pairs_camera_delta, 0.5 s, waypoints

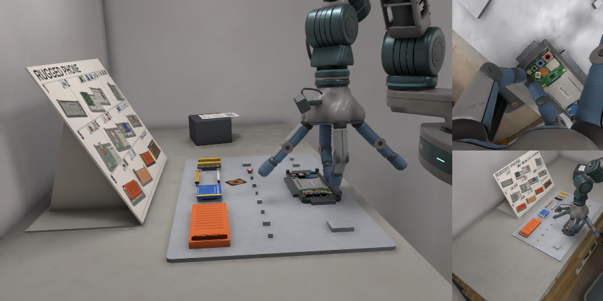R 193 45 771, 4 99 14, -3 -14 99, 12, tips 0 -16 157, 124 0 138, 0 16 158, -124 0 138. Camera 286, -4 -97 -24

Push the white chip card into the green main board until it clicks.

position x=-1 y=-3 z=+1 rotation rx=-1.5 ry=-12.5 rz=-3.4 grip=+1 thumb thumb_x=+0 thumb_y=+0 thumb_z=+0 index index_x=+0 index_y=+0 index_z=-1 middle middle_x=+0 middle_y=+0 middle_z=+0 ring ring_x=+0 ring_y=+0 ring_z=+1
